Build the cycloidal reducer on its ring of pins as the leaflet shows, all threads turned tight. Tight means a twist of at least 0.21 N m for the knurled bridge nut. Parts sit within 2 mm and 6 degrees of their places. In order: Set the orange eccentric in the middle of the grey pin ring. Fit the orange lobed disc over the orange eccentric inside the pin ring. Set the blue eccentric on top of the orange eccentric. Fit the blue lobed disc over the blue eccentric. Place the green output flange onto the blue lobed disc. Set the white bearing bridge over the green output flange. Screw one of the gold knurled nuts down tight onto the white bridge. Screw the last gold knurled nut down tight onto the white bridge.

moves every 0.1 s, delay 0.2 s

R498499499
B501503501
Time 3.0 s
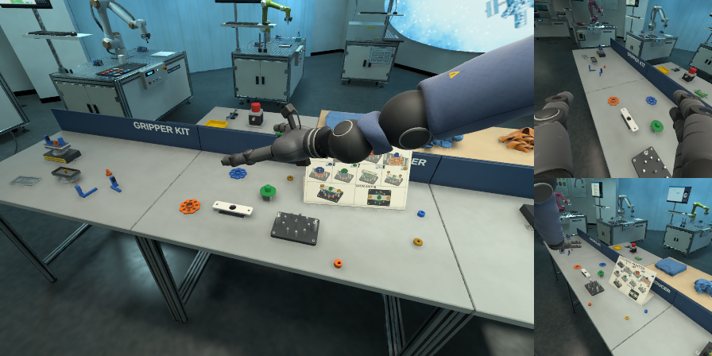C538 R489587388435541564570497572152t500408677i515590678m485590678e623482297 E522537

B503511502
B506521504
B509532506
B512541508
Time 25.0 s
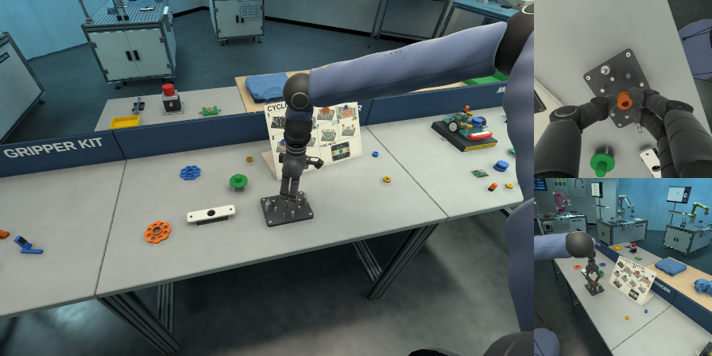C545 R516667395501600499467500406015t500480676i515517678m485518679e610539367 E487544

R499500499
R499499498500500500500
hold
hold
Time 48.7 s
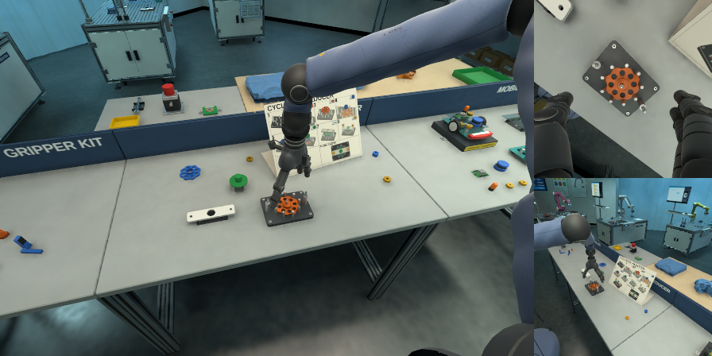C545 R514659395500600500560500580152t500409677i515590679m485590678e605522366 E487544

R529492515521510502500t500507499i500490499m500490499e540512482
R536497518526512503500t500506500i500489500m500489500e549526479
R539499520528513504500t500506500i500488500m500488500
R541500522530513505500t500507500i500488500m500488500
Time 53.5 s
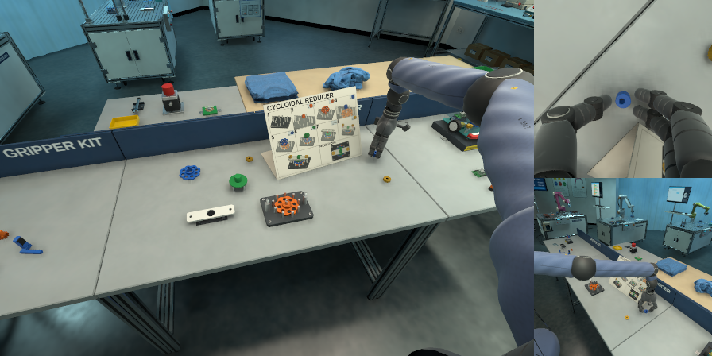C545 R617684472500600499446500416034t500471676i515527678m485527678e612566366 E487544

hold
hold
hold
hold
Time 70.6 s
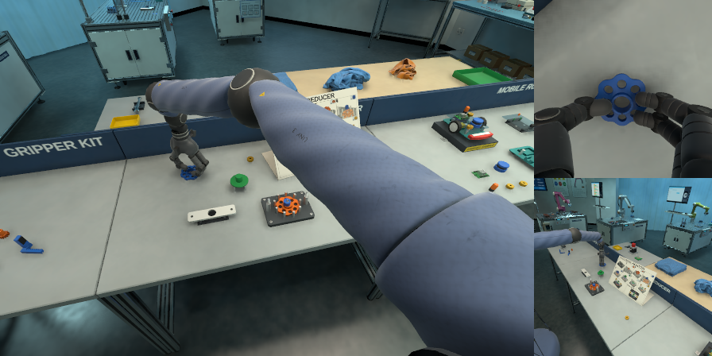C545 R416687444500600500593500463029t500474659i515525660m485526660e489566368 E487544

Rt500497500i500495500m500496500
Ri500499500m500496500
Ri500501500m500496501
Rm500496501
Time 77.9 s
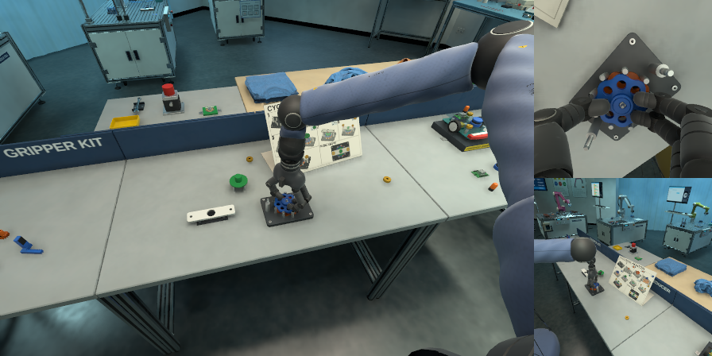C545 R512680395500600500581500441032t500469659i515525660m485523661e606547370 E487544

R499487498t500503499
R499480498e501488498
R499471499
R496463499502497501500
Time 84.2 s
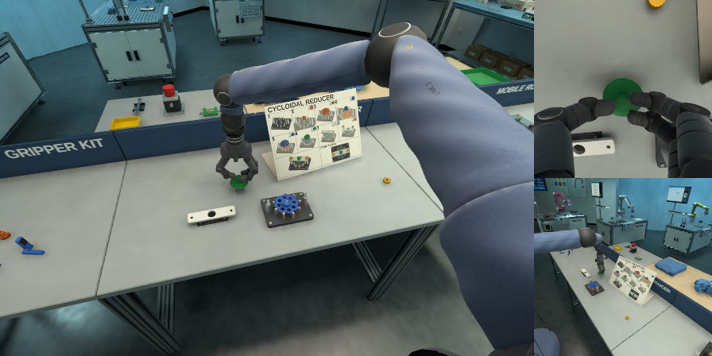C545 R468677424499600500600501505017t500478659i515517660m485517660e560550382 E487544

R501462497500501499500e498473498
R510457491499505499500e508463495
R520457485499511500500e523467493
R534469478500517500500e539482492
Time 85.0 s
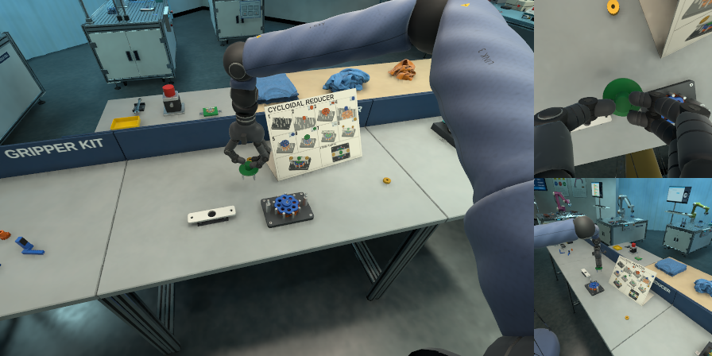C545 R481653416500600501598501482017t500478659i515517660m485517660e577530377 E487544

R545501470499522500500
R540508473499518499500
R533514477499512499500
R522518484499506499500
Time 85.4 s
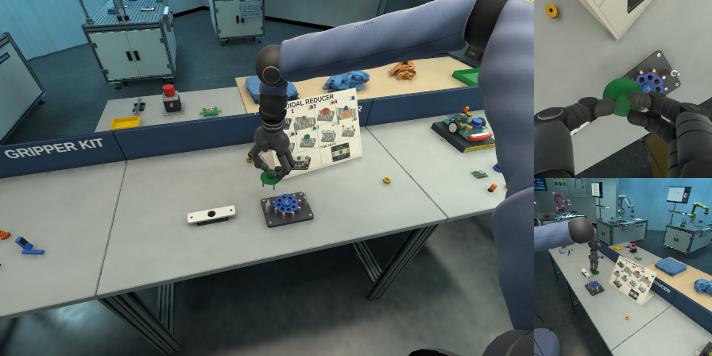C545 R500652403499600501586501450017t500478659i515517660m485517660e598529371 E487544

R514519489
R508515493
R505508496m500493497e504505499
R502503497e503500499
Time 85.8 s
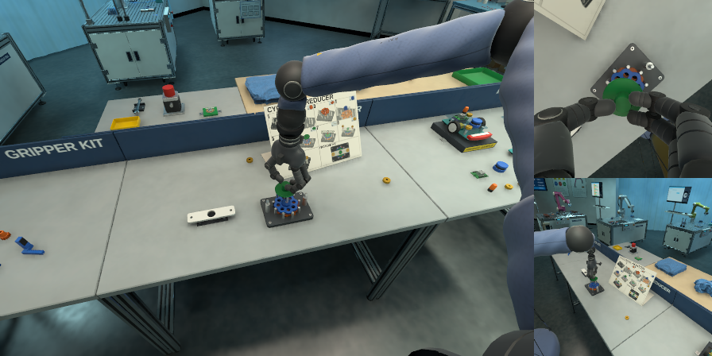C545 R511660396500600500580500440017t500478659i515517660m485517660e607535368 E487544

hold
hold
hold
hold
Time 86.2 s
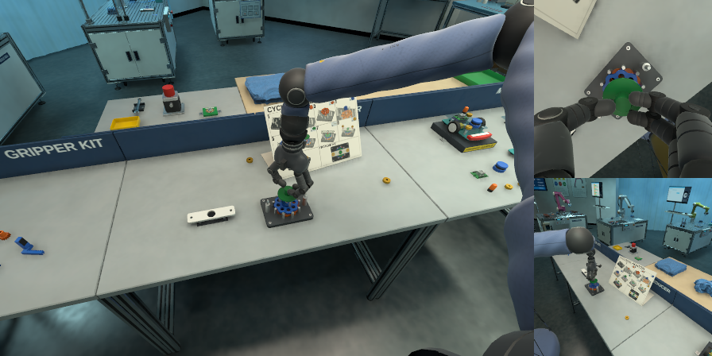C545 R513663395500600500580500440017t500478659i515517660m485517660e609536367 E487544

R499500500
R499501500
R499502499
R499503499
R499504499
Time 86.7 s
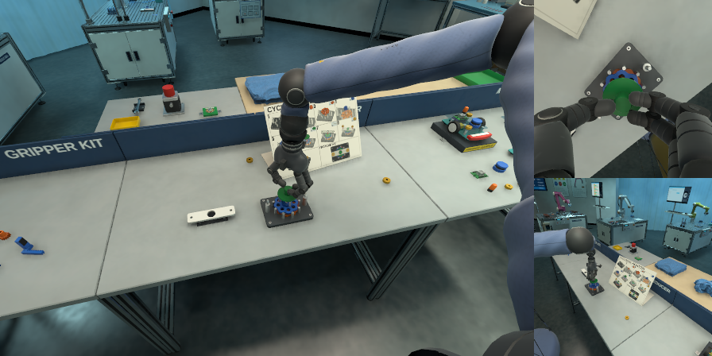C545 R513663395500600500580500440017t500478659i515517660m485517660e608536367 E487544

R499504499
R499504498
R499504498
R500503499
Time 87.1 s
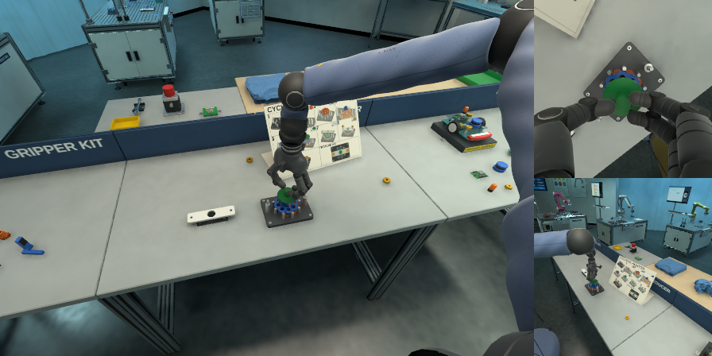C545 R513665396500600500580500440017t500478659i515517660m485517660e608537368 E487544

R500503499
R499503499
R499504499
R499504499
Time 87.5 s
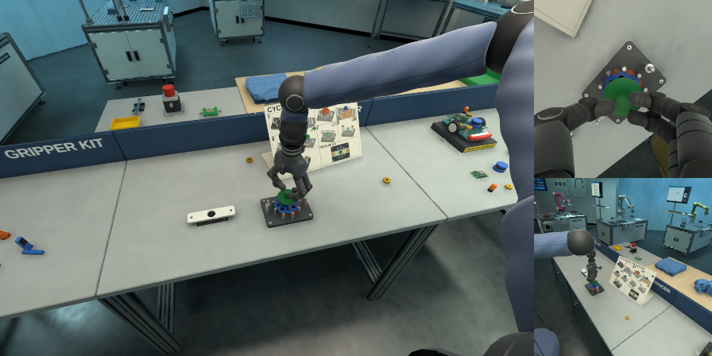C545 R513668395500600500580500440017t500478659i515517660m485517660e608539368 E487544

R499504499
R499504499
R500504498
R500503498
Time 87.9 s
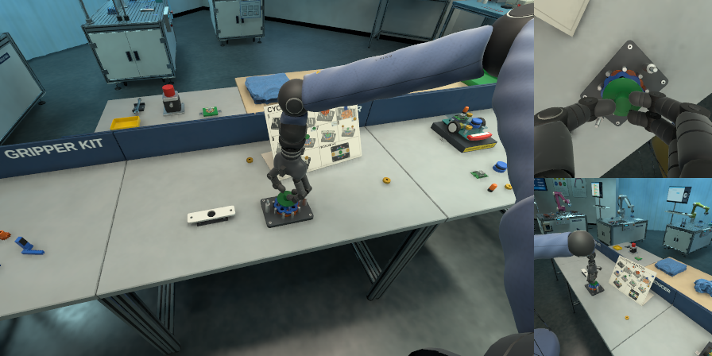C545 R513670396500600500580500440017t500478659i515517660m485517661e607540369 E487544

R499503498
R499503499
R499503499
R499502499
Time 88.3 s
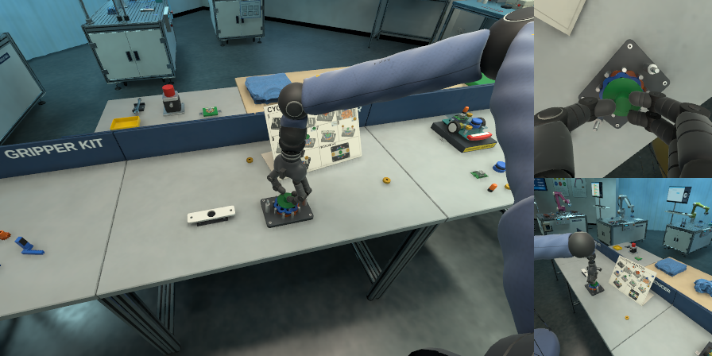C545 R513672395500600500580500440017t500478659i515517660m485517661e607542369 E487544

hold
hold
R500498499
hold
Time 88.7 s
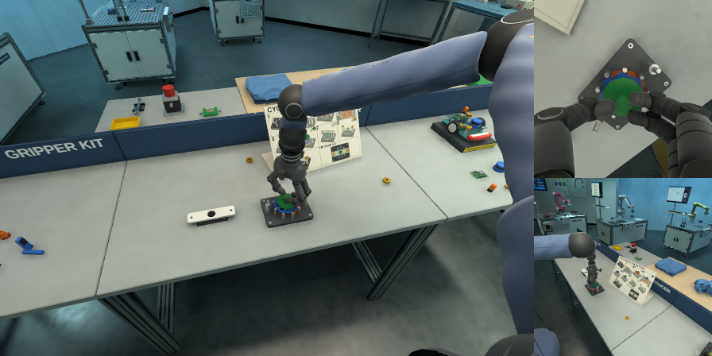C545 R512673396500600500580500440017t500478659i515517660m485517661e607542369 E487544

hold
hold
hold
hold
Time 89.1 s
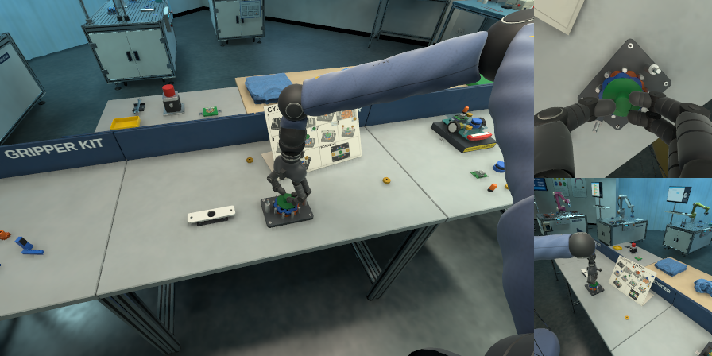C545 R513673396500600500580500440017t500478659i515517660m485517661e607542369 E487544

R499500498t500505498i500495498m500496499
Rt500501500i500499500m500499500
Rt500498500i500502500m500502500
Rt500497500i500503500m500503500
Rt500495500i500505500m500505500
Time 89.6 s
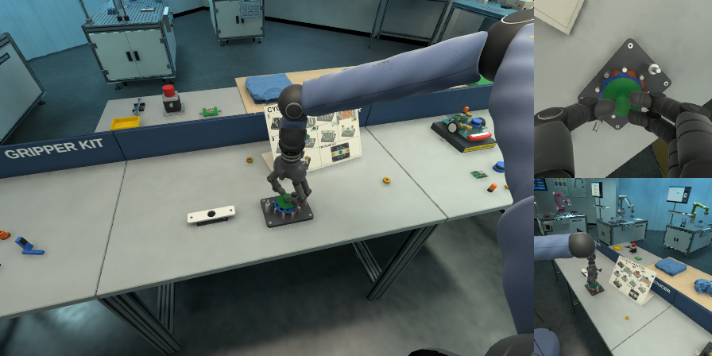C545 R513673396500600500580500440017t500478659i515517661m485517661e607542369 E487544

Rt500492500i500510500m500510500
R500496499t500487501i500515500m500515500
R500493499t500491500
R499487499m500508499
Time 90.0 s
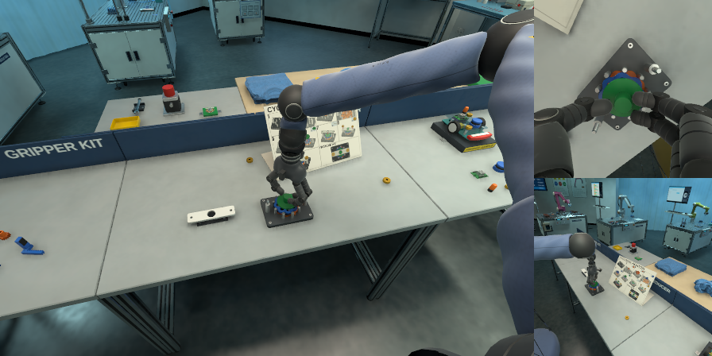C545 R513673395500600500580500440030t500471659i515524661m485524661e607542369 E487544

R497481498502501501500
R489475494507502503500
R480474489513503507500e513489492
R471481484520504510500e512490493
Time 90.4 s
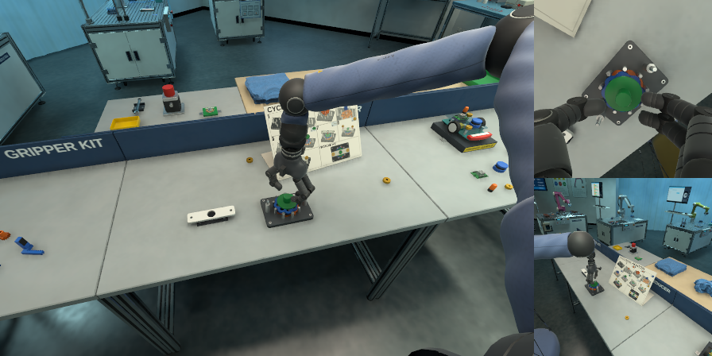C545 R512668395499600502579502439048t500464659i515535661m485534660e608540368 E487544

R464490480525505513500e508503497
R459497478526506515500e500519503
R459501479525506517500e494529507
R458505479523506517500
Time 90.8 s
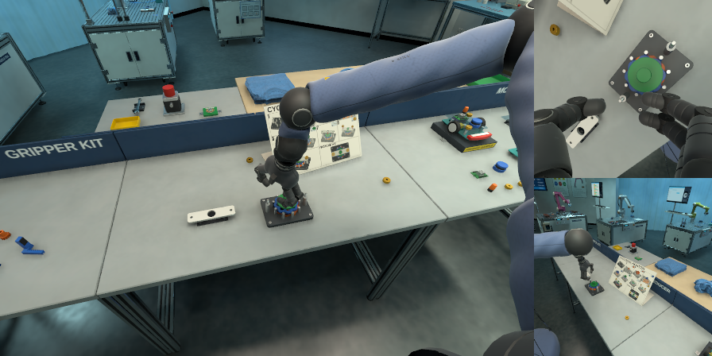C545 R499661390485593532573533440048t500464659i515535661m485535660e611537367 E487544

R454509477520505518500
R448513475516504519500e484559509
R451516476510504517500
R457516479504503514500
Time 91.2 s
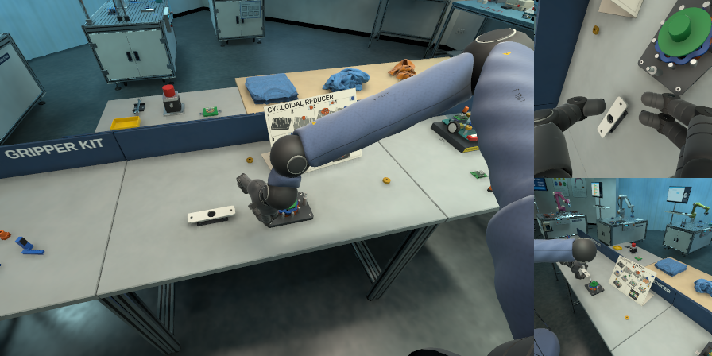C545 R479663382468573560556566450048t500464659i515535661m485535660e603550372 E487544

R463515483500501511500
R469512486499500509500e498522499
R476508489499500507500
R483506492500500505500
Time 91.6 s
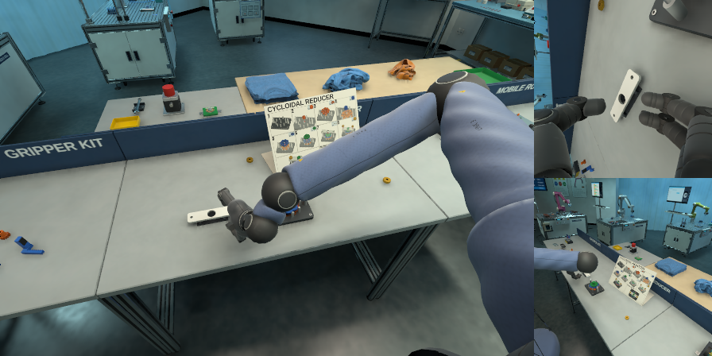C545 R462670375458563565540577451048t500464659i515535661m485535660e596571374 E487544

R490503496500499503500
R495500498
hold
hold
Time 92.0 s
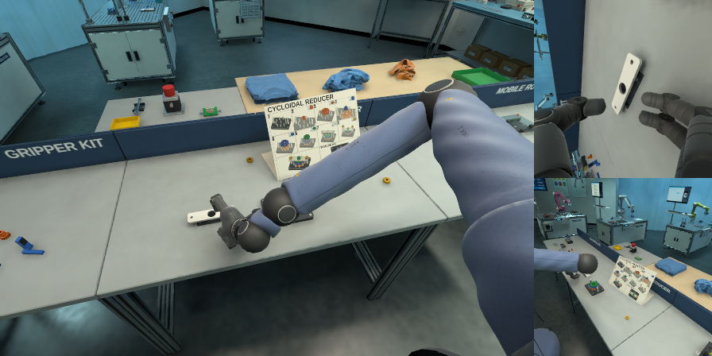C545 R457673372454561565536579451048t500464659i515535661m485535660e593575374 E487544

R496499499497500500500e500501499
R495499501495501499500e496503500
R496499503494502498500e491500502
R497499504493502497500e487491505
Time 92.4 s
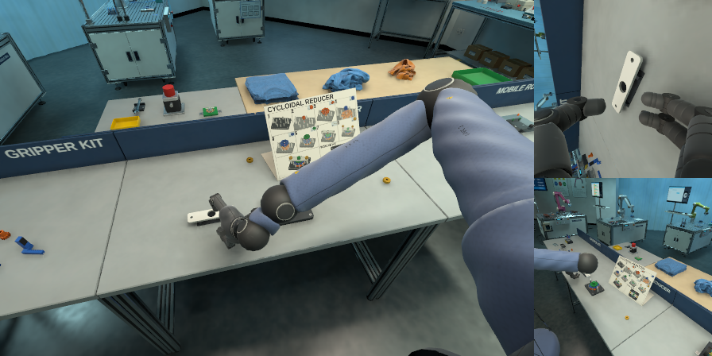C545 R456672372454562563535578449048t500464659i515535661m485535660e592574375 E487544

R497499503493502497500e483485506
R494499505490504496500e470473510
R491500508484506493500e460466512
R489500513480507491500e464466510
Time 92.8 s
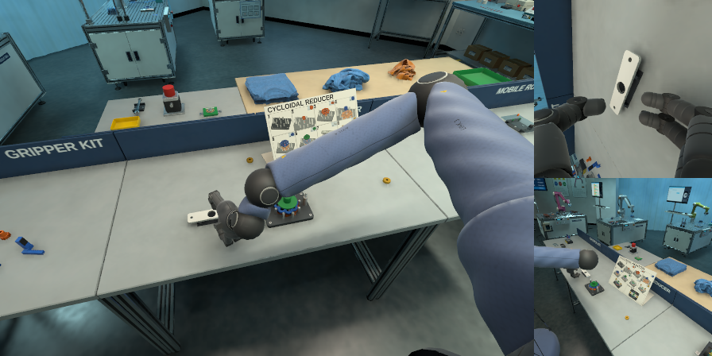C545 R455673374458570558536571440048t500464659i515535661m485535660e587572377 E487544

R488501515477509489500
R486501516474511487500
R485504517472512485500
R484508518472513484500
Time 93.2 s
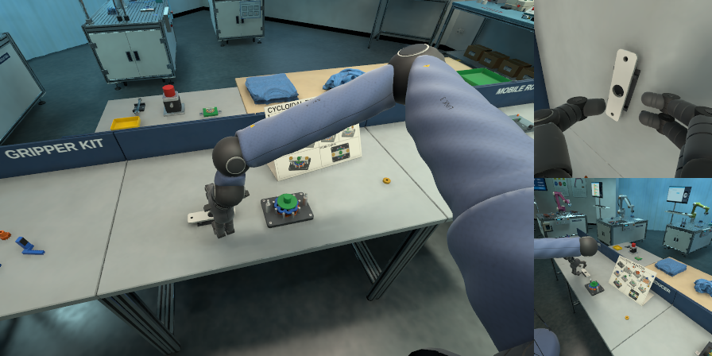C545 R451675380473589538536546418048t500464659i515535661m485535660e572559381 E487544

R484513518474512484500
R489519511483508489500
R494522504493504495500
R499518499e490512500
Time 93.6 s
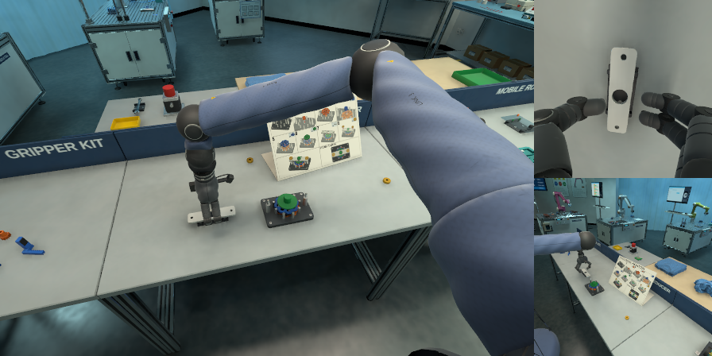C545 R446680386497600503525504403048t500464659i515535661m485535660e552558382 E487544

R500510498500500500500e495506500
hold
R499500499
hold
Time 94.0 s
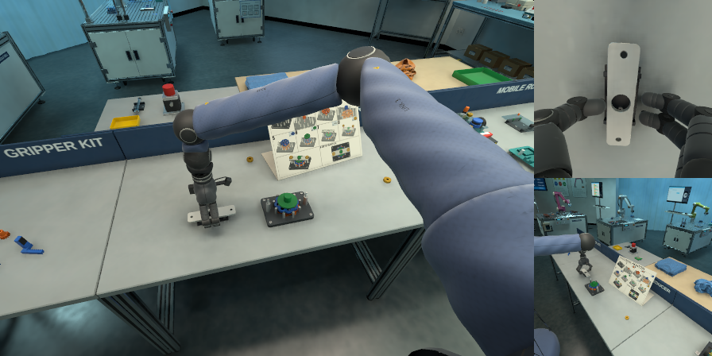C545 R446686386500600500523500403048t500464659i515535661m485535660e546561382 E487544

hold
hold
hold
R501499499
hold
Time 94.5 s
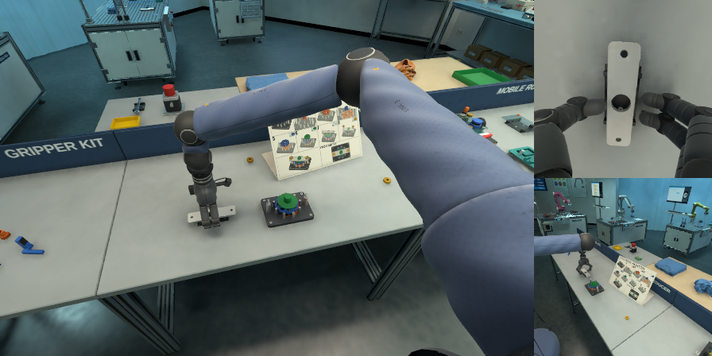C545 R446687386500600500523500403048t500464659i515535661m485535660e546562382 E487544

hold
hold
R500499500t500504499i500495499m500495500
hold
R500500500m500495500
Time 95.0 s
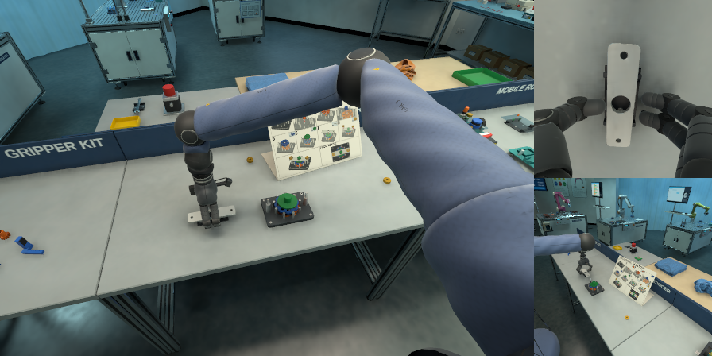C545 R446687387500600500523500403048t500464659i515535661m485535660e547562382 E487544

Rt500506500i500495500m500495500
Ri500495500m500495500
Rm500495500
Rt500499500i500500501m500500501
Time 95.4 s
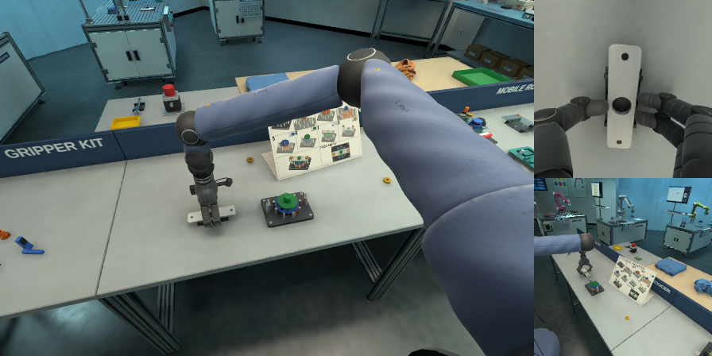C545 R446687387500600500523500403036t500470658i515529660m485528660e547562382 E487544

Rt500501498i500498499m500499499
Rt500505497i500497498m500496498
Rt500503499i500498499m500498499
Rt500504499i500497499m500497499
Rt500505498m500496499
Ri500496499
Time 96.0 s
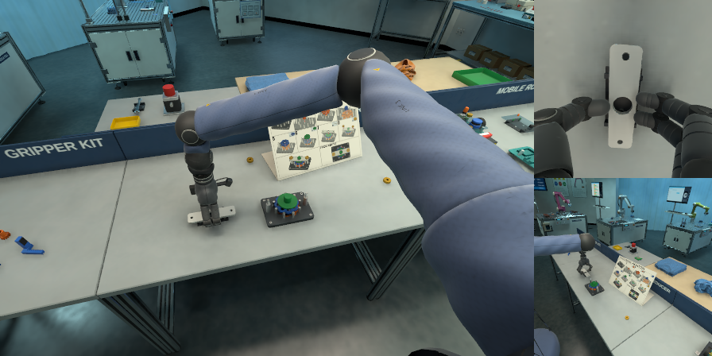C545 R446687387500600500523500403034t500470658i515527660m485527660e547562382 E487544

R500497499t500506498m500495499
R500488499
R499477499t500507497i500494498m500494498e500484501
R499466498
R503459498t500508497i500493498m500493497e503458499
R520458501
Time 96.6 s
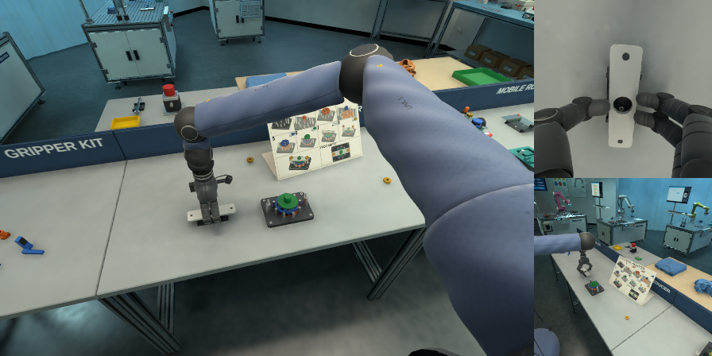C545 R446683387500600500523500403034t500471659i515527660m485527660e547559382 E487544

R538460504e536464496
R554474505e548467494
R560487506e551474492
R563494507e555488491
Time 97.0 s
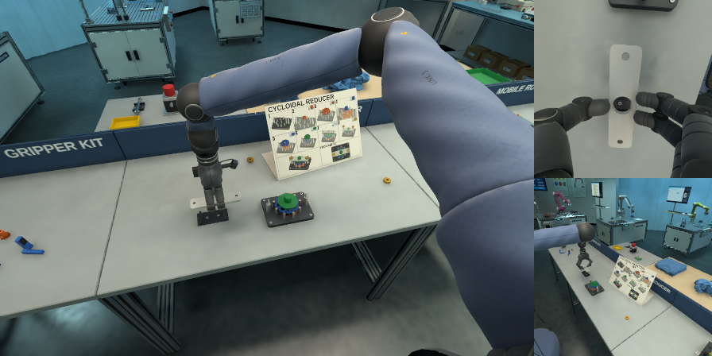C545 R455666388500600501523501403034t500471659i515527660m485527660e557542382 E487544

R561496507e557497489
R562497507e559497486
R561498506
R556500505500501499500
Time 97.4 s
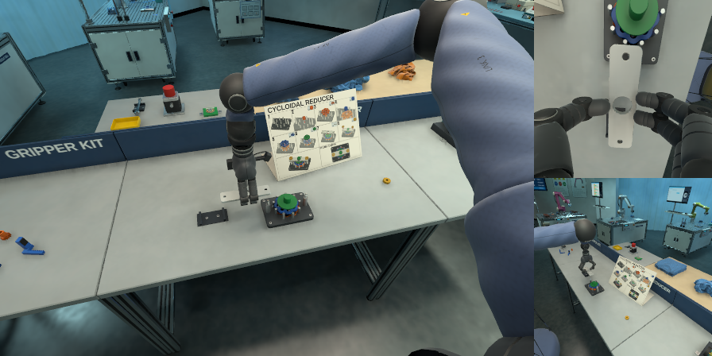C545 R481663391499600500523500403034t500471659i515527660m485527660e580535377 E487544

R549504504
R537510504
R525514502e519506493
R515512501e509507497
